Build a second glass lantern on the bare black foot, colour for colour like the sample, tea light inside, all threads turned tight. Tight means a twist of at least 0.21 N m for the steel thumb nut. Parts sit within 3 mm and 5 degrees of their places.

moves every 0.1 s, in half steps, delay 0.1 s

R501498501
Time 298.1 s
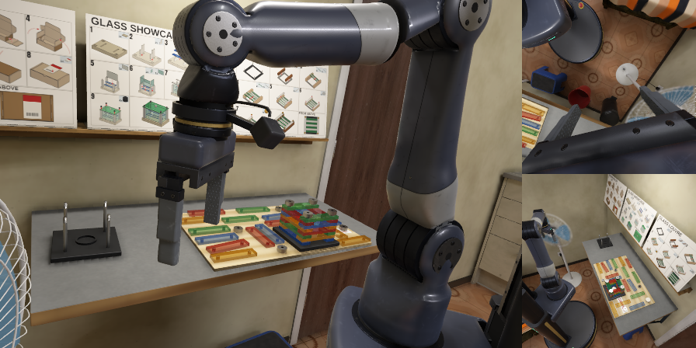C515 R484546346501600501476501403110e558465381

B501500497
B505501488
R500500503 B511503477
B516504466
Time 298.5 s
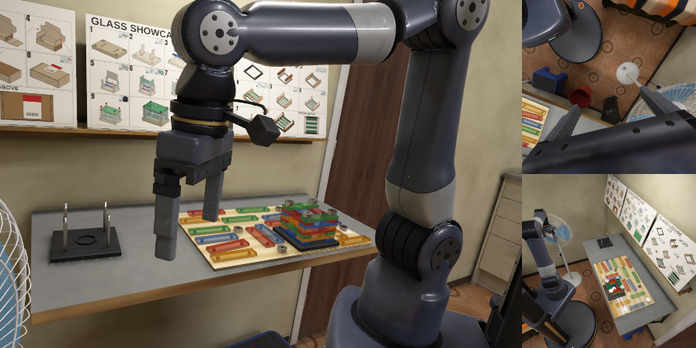C515 R482546349501600501473501404110e557465381

B520505455
B523506446
B528506437
B531506431
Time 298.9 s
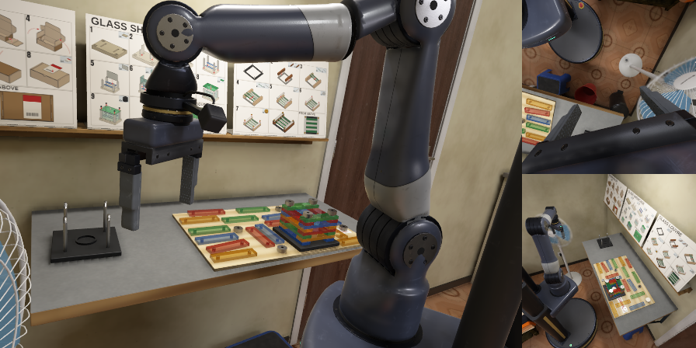C515 R466546369501600500457501410110e544465388

B532507428
B534508424
B534507424
B534507424
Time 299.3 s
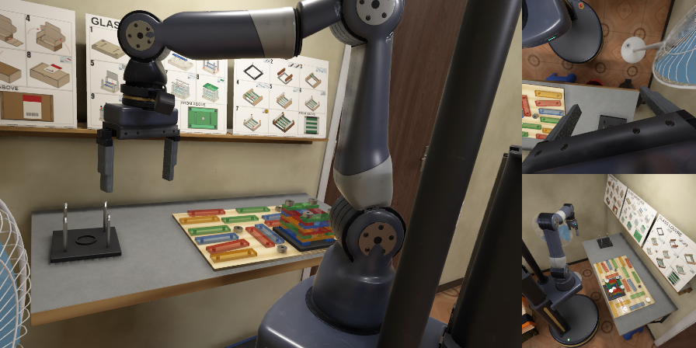C515 R450546399501600500438501422110e531465400

B533507426
B530507432
B528506438
B524505446
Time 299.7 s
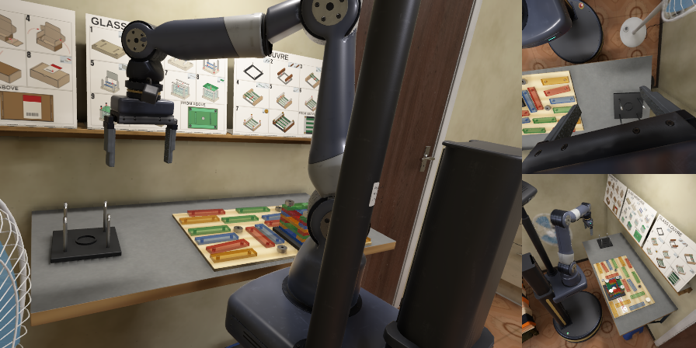C515 R442546429501600500422501437110e522465413

B520504454
B516504463
B511503475
B505502487
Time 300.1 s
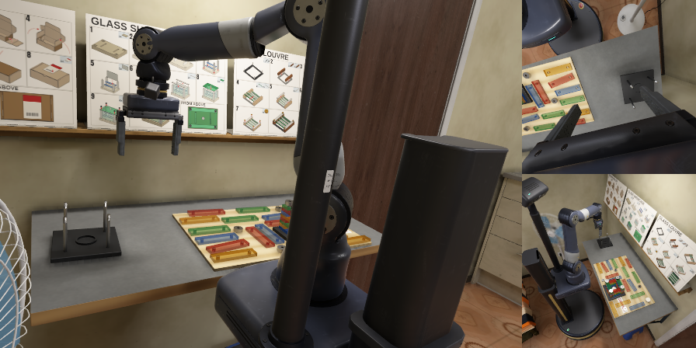C515 R440547447501600500416501446110e518465421

hold
hold
hold
hold
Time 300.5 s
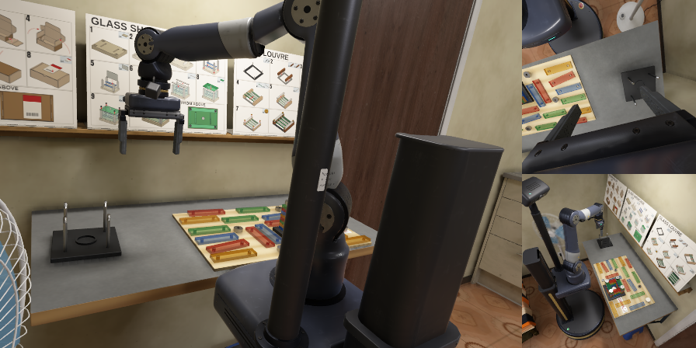C515 R441546447501600500415501447110e518465421

R504486504
R510476510500502500500
R529490527500510500500
R548512545500520500460
R560528559500526500460
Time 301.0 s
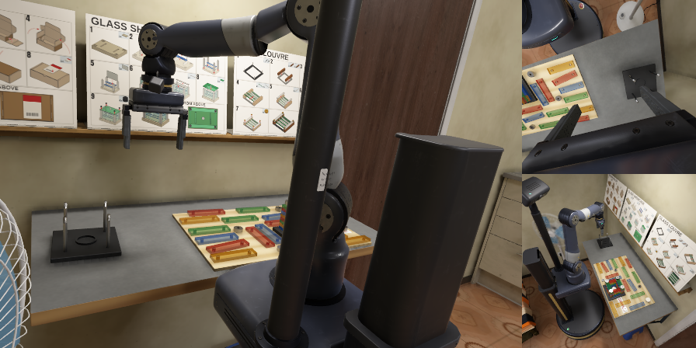C515 R445544451501600500413501451110e521464421

R566538567500532500460
R567540569500534500460
R567540566500534500460
R566544567501534499460
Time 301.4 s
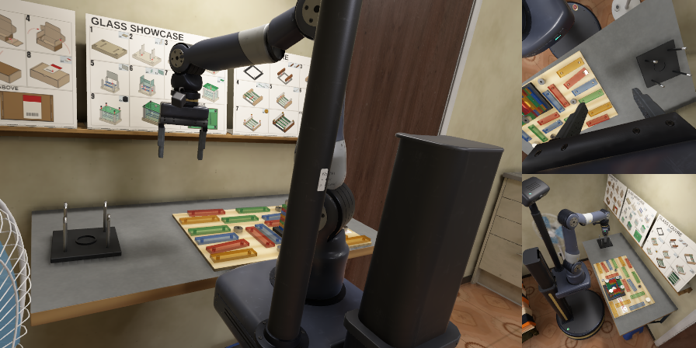C515 R459553465501600499403500474075e525464423

R566544567501534499500
R566544567500534500500
R566544567501534501500
R564544566503532500500
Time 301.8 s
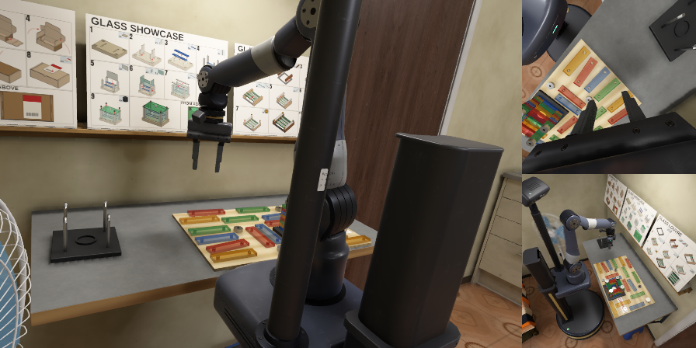C515 R472561478500600498400500497043e525464426

R567546566501534499500
R566546567501534499500
R566546567501532499500
R566546567501532499500
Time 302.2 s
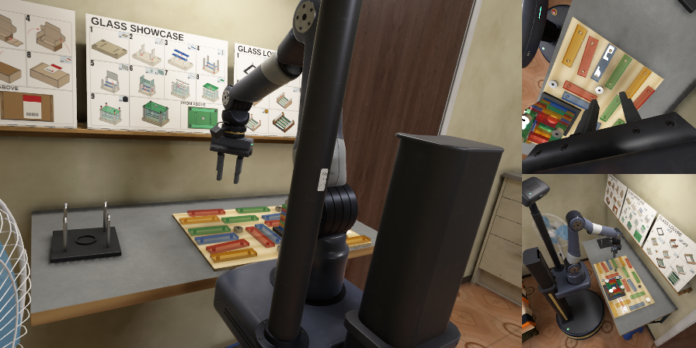C515 R486571492500600499402500522039e524465434

R564546566503534500500
R566546567503534500500
R564544566501534499500
R566546567501534499500
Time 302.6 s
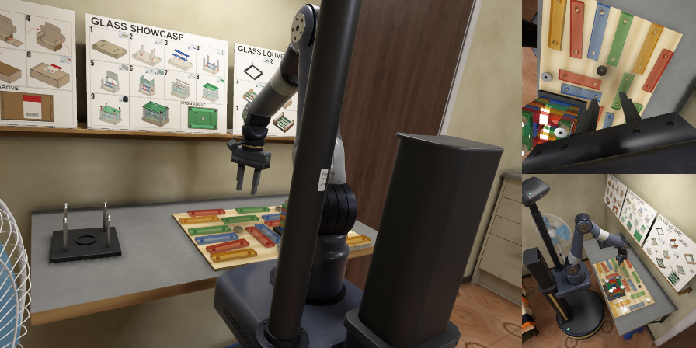C515 R502583508500600499413500549039e525470450

R564546566503534500500
R564546566501532501500
R564544566500532500500
R563544564501532499500
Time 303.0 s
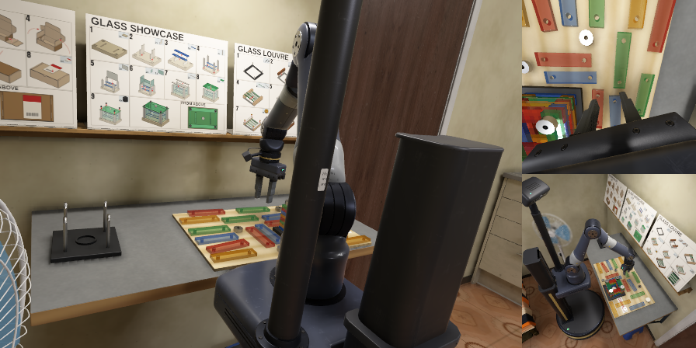C515 R517593523499600499428500569039e529477464

R557540559501530499500
R545530545501520499500
R532520530501510499500
R516508515
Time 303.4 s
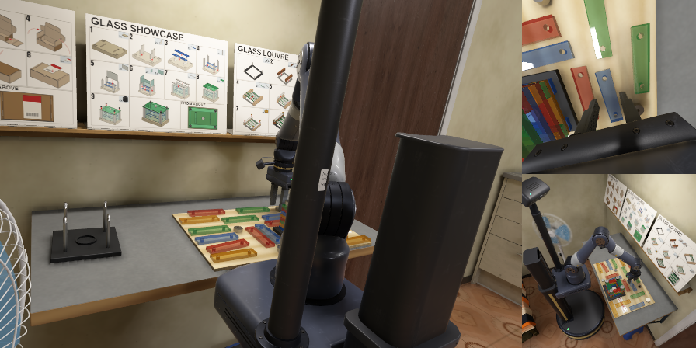C515 R528601534500600499442501582039e532484474

R504502504
hold
hold
hold
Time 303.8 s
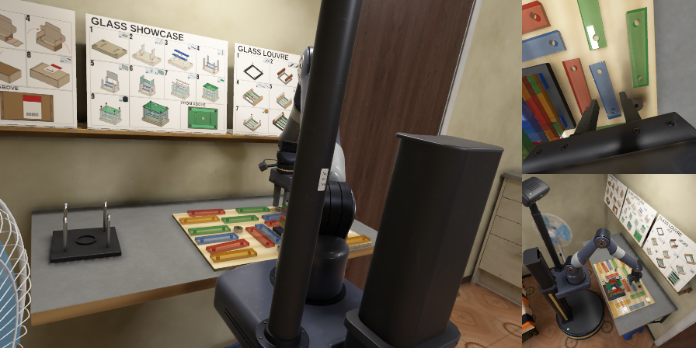C515 R529602536500600500443500582039e533485475

hold
R501498499
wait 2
R501514493
R501528490
R501524493
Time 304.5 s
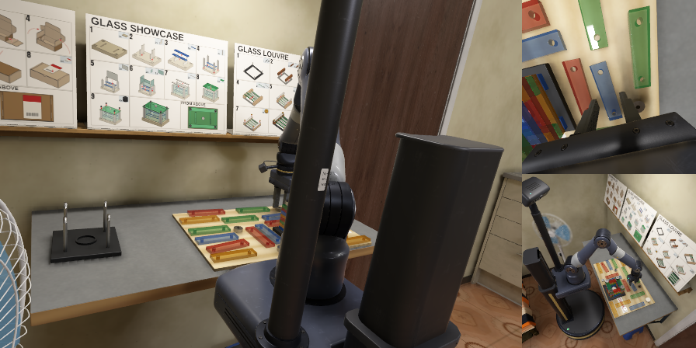C515 R529604535500600500443500582039e533485475

R500512497501500501500
R500508500
R501512499
R501510499
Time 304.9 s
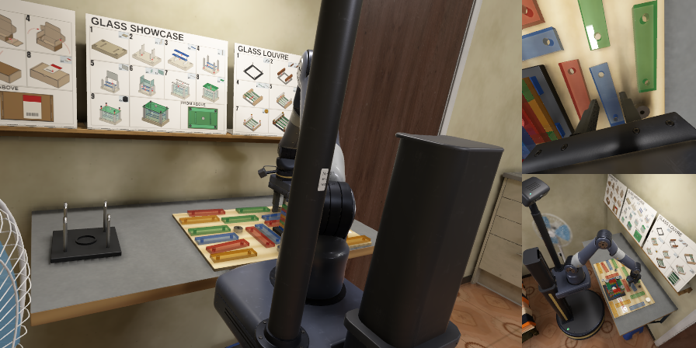C515 R529608534500600500443500582039e533487477

R500506500
R500502500
hold
R500500497500500500479
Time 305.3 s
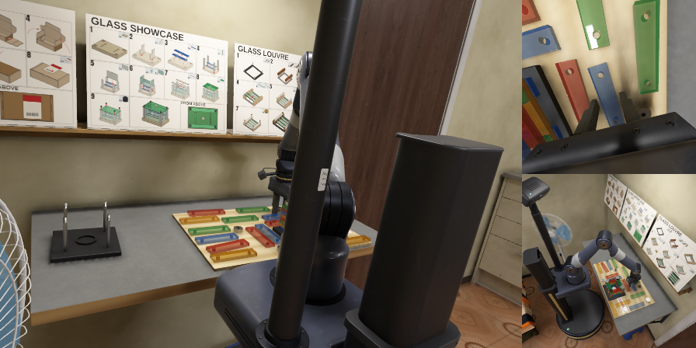C515 R529609535500600500443500582039e533487477

hold
hold
R501498499
hold
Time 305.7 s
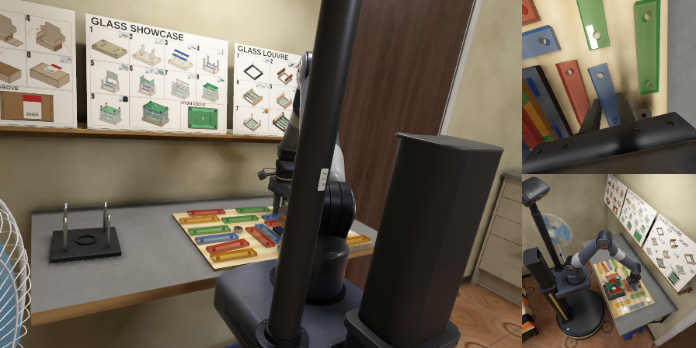C515 R529609534500600500443500582029e533487477

hold
R500480500
R497462497
R480454487
R457456473
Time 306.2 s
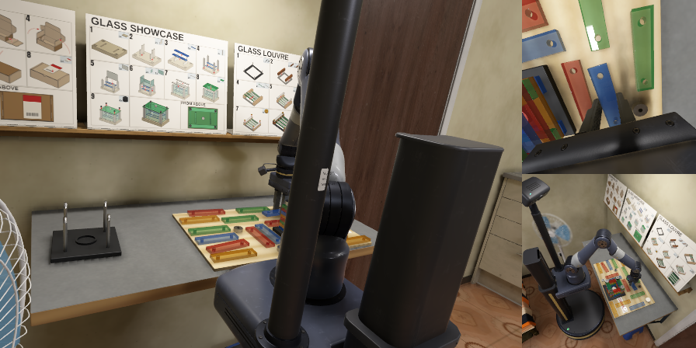C515 R528604534500600500443500582029e533485475

R434460460500502500500
R418466450
R410470446499502501500
R409474445499502501500
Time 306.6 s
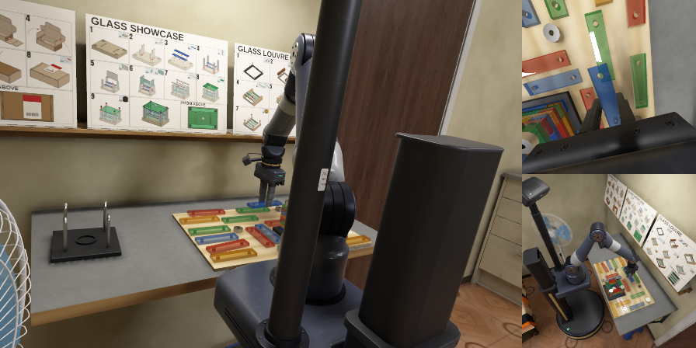C515 R510595524500600500444500583029e525478464

R410476446499504501500
R408478446
R408480446500502500500
R408480444500502500500
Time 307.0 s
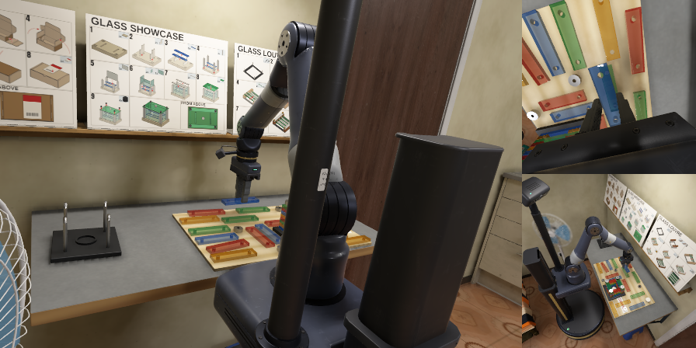C515 R490591512501600500446500584029e517475456

R410482446499502501500
R410482446499502501500
R408482446499504501500
R408484446
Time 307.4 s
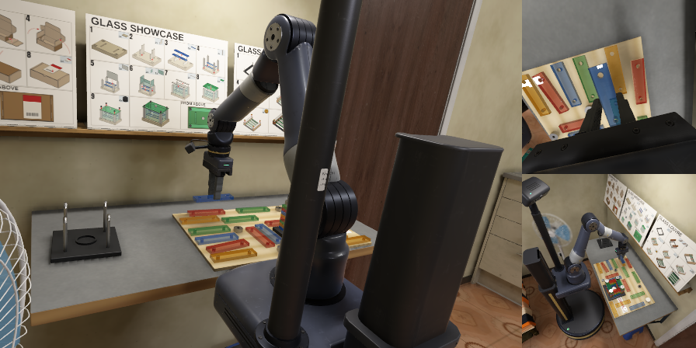C515 R472587502501600500447500585029e511474451

R409484445500502503500
R410484446500502503500
R409484448499502501500
R408486446499504501500
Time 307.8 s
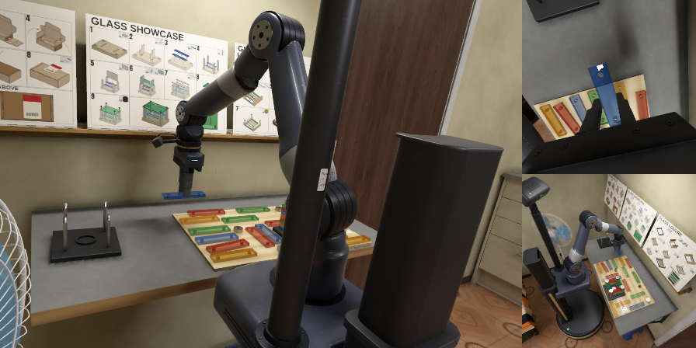C515 R449584489500600500449500586029e501475445

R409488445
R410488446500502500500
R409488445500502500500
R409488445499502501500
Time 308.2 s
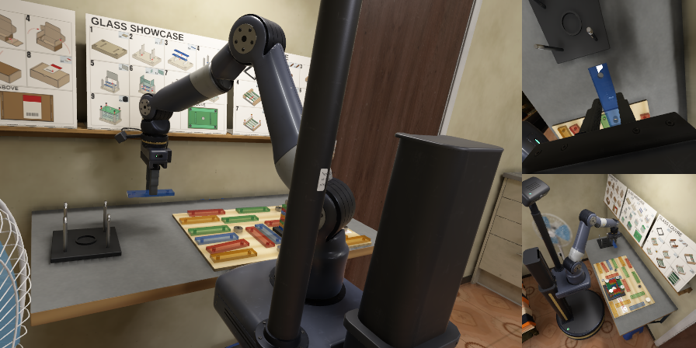C515 R428582477501600500451500587029e491479441

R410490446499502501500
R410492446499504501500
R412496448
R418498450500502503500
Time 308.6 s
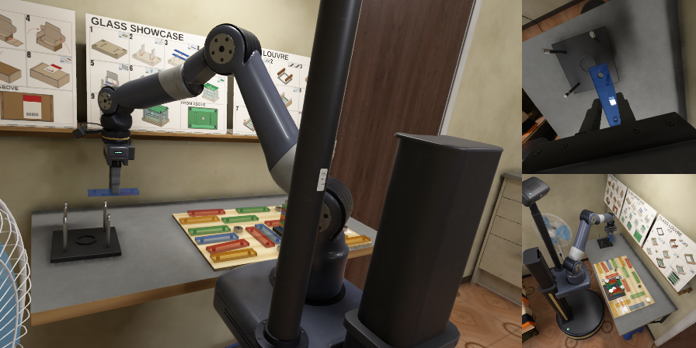C515 R410580467501600500453501588029e482484438

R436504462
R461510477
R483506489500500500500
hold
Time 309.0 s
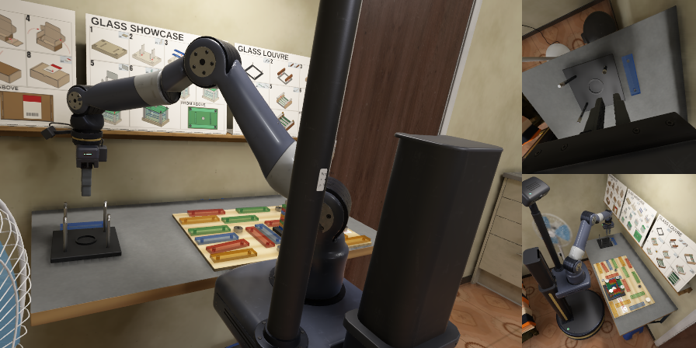C515 R397582460500600500453500588018e473492435

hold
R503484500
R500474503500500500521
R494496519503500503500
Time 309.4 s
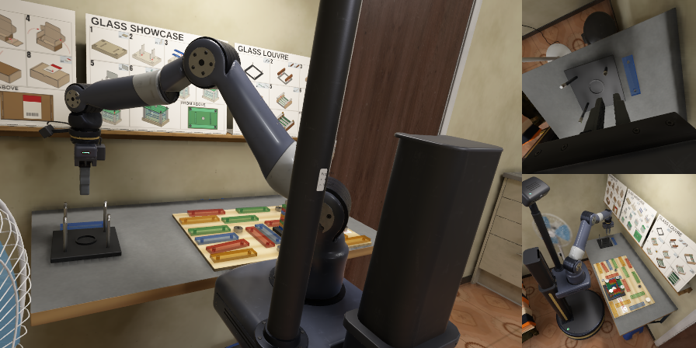C515 R397580460500600500454500589018e473492435

R488532536506500503500
R483558544507498504500
R482574546509498505500
R483578544
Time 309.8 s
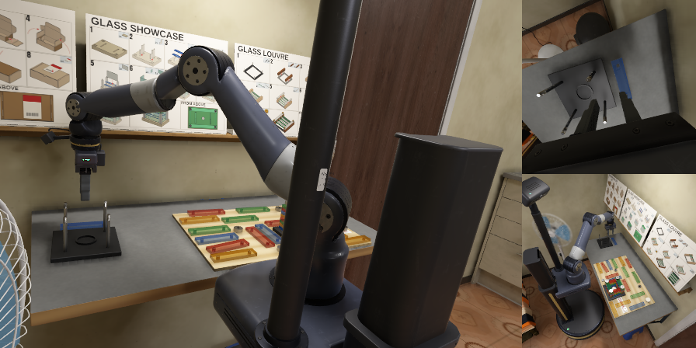C515 R393590469498600505453494588039e468498439

R486572542503498503500
R490556531
R492538520
R499516510
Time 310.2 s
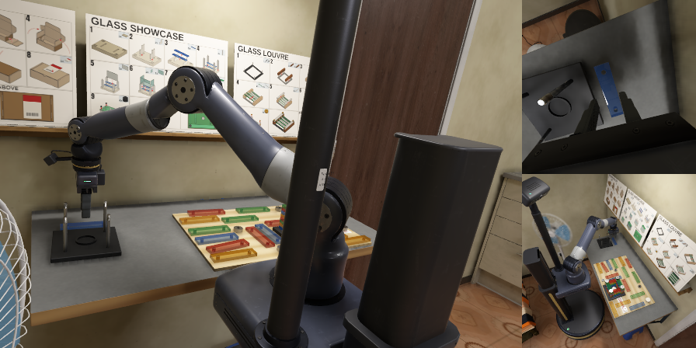C515 R390603476497600506452493587039e463508444

R503504503
hold
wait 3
R503496500
hold
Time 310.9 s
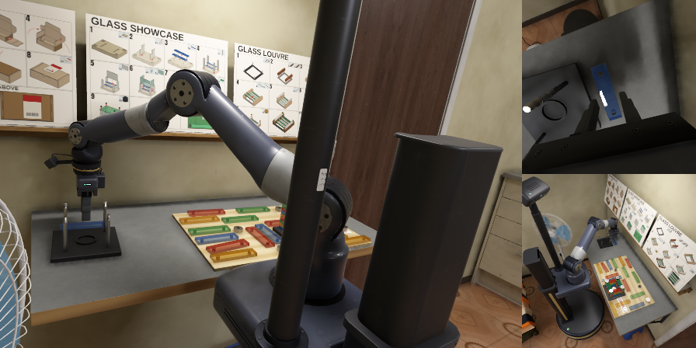C515 R390604476496600506452493587039e463508444

hold
hold
R504512498
R506526500
R503528500
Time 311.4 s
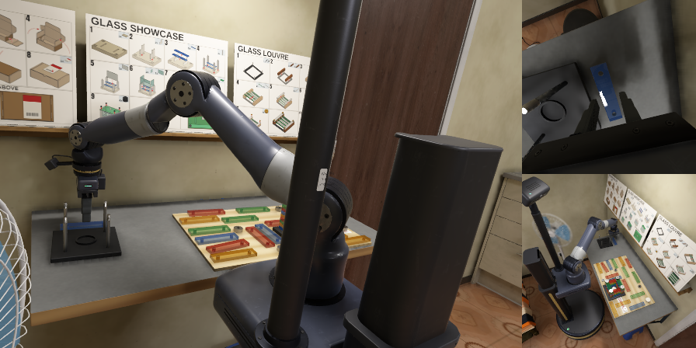C515 R391607476496600506452493587039e463509444

R503524500
R503516500
R503508500
hold
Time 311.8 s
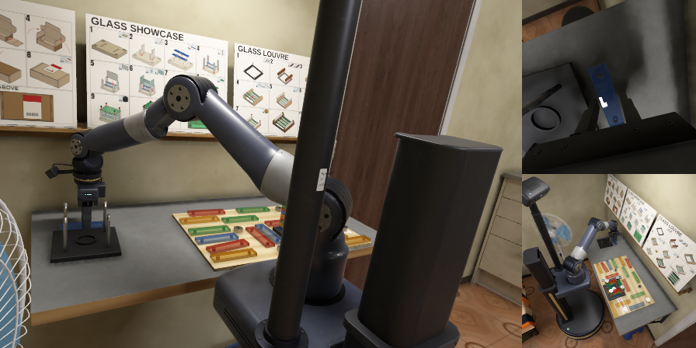C515 R391611477496600506452493587039e462511445

hold
R501498499500500500479
hold
hold
hold
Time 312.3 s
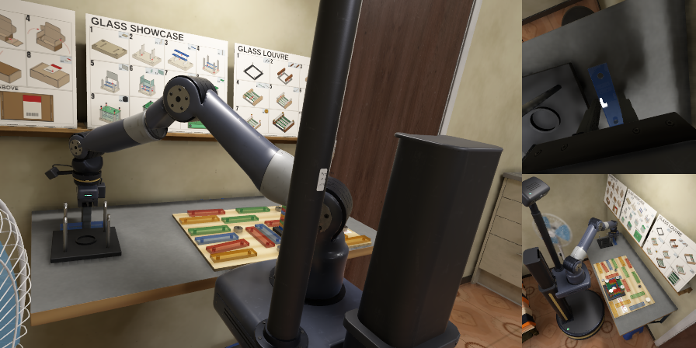C515 R391611476497600506452493587030e462511445

hold
hold
R503480500
R504458498499500501500
R504432496
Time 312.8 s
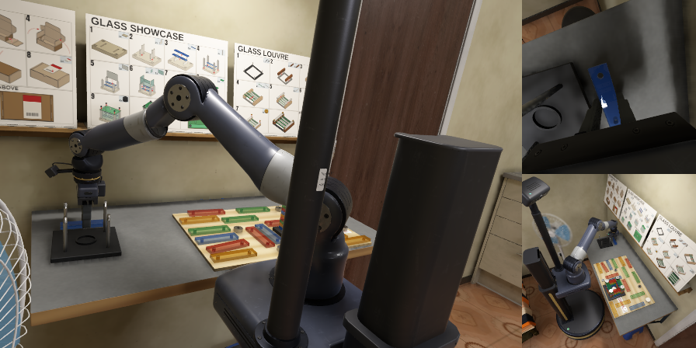C515 R391609476497600506452493587029e462511445

R508414488
R513404477
R520406467
R527420451
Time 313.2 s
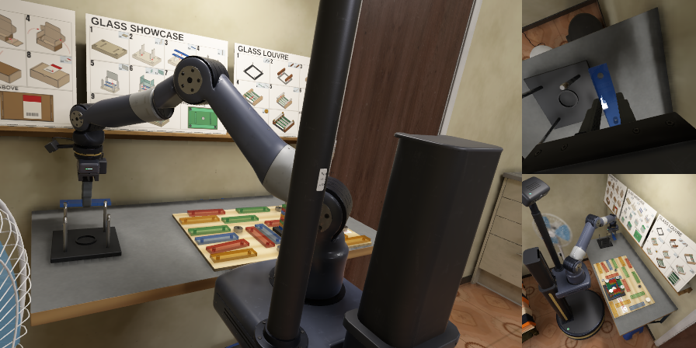C515 R393588472496600506452493588029e469498440

R533438435500502500500
R540462419
R545484414
R545504414499502499500
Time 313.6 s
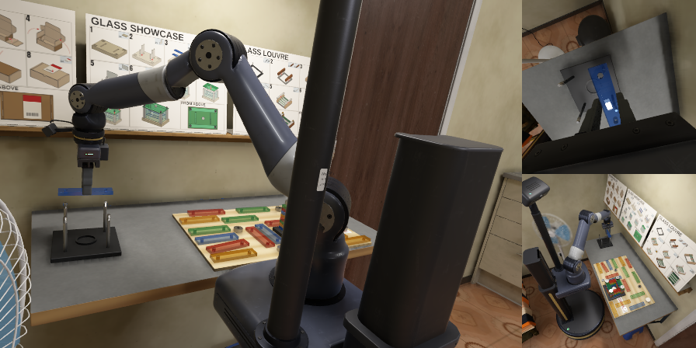C515 R400580458496600506453492588029e476488433

R541516424
R532518442
R523514461
R513506480
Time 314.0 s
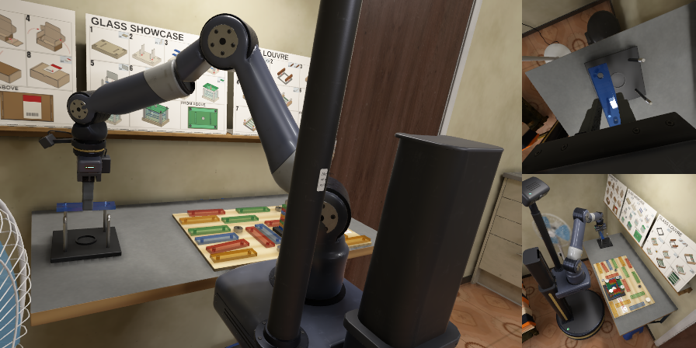C515 R408583442496600506454493588029e482481425

hold
hold
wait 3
R501500501
hold
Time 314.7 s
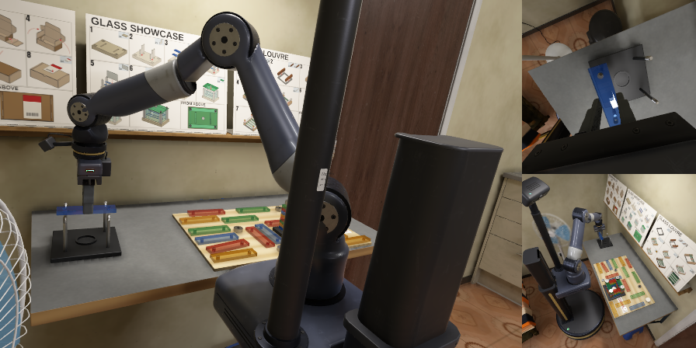C515 R408583441496600506454493588029e482481425

hold
hold
R503502500
R503508500
R503512500
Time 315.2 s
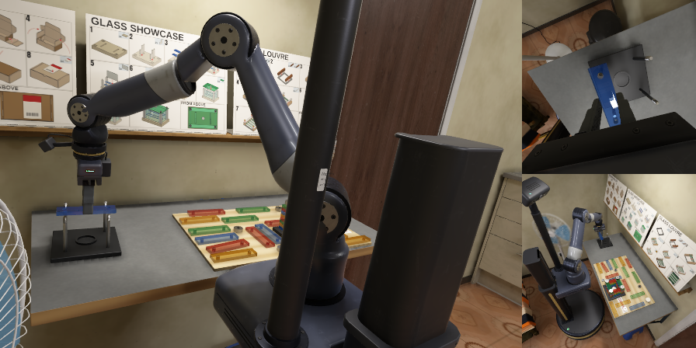C515 R408584441496600506454493588029e482482425

R503516500
R503528500
R501544501
R501554501
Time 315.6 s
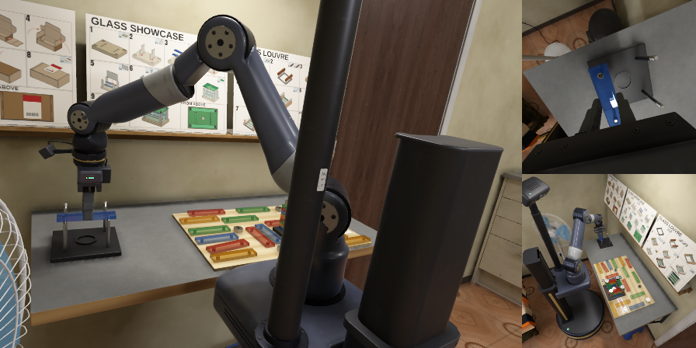C515 R408590441496600506454493588029e479484425

R503558500
R503558500
R500554500
R500538500
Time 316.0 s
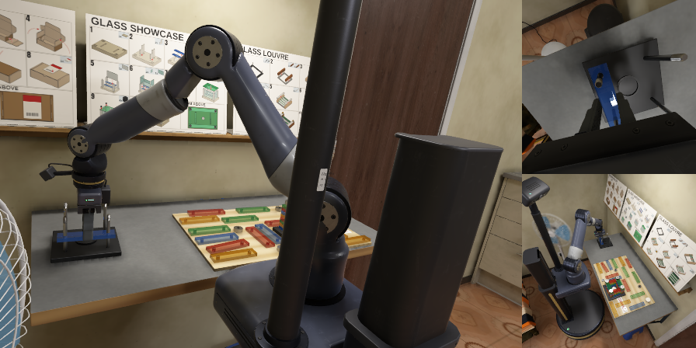C515 R408602441497600506454493588029e474488426

R503522500500500500510
R503508500
hold
hold
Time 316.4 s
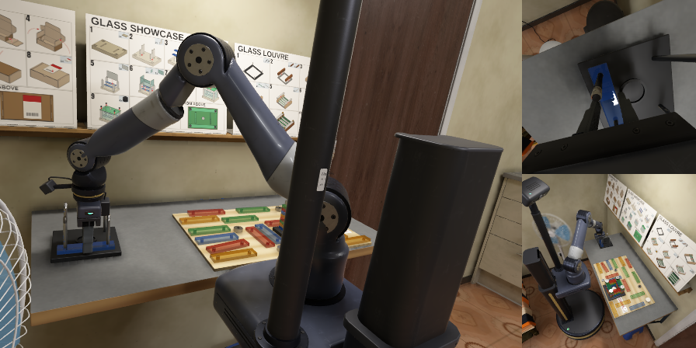C515 R408608441497600506454493588039e471491427

hold
hold
R503480500
R503456500
R506428503
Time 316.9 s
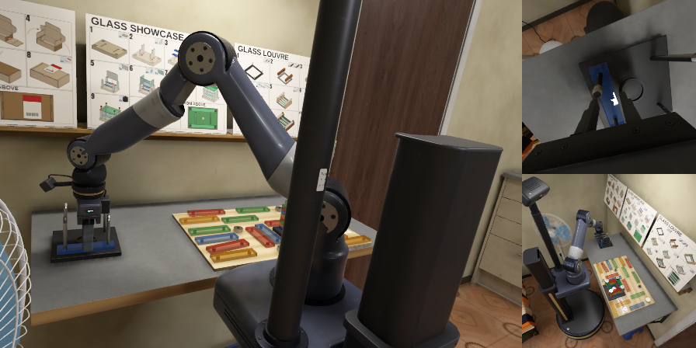C515 R408605441497600506454493588039e472490426

R514408505
R539410517
R562428530500498500505
R581456540
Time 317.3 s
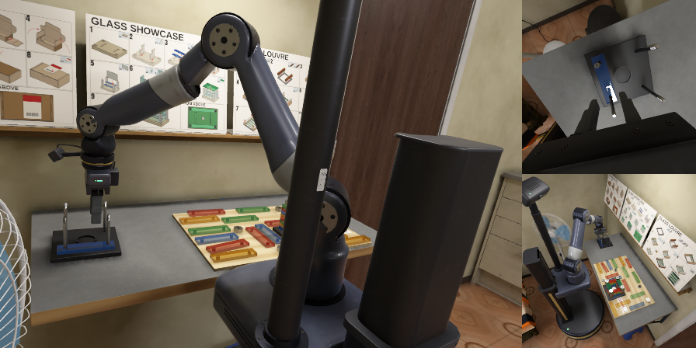C515 R416586445496600506453493588039e486479426

R594480546501498499500
R598500548501498499500
R598514548500498500500
R595524548499498499500
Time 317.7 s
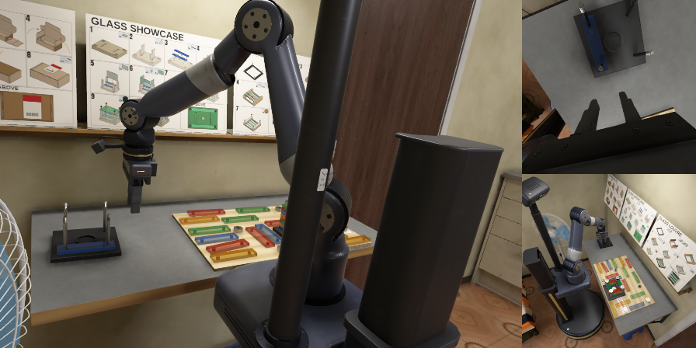C515 R436585455496600506452493587044e500471429

R594528546497498497500
R595532545497496497500
R593534544497498497500
R592536545498498496500
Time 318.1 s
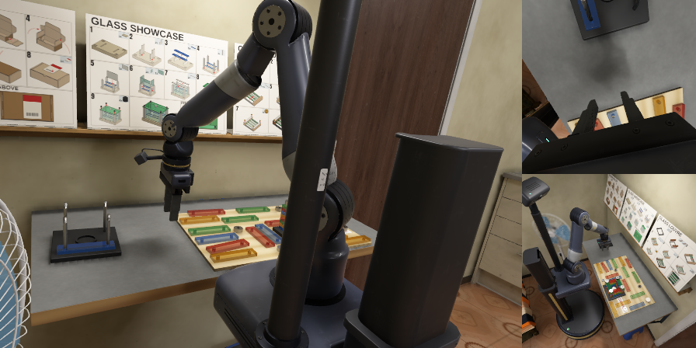C515 R457592465497600503450496587044e507470433

R592538545498498496500
R591540544497498497500
R583538540497498497500
R566528532
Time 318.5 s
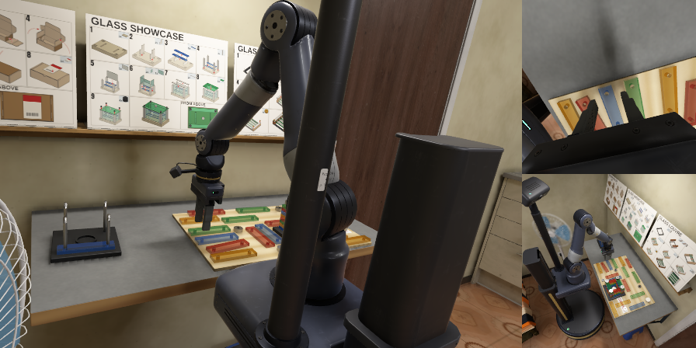C515 R474599473499600500449499586044e509470439

R547518522
R523508511
hold
R501500501
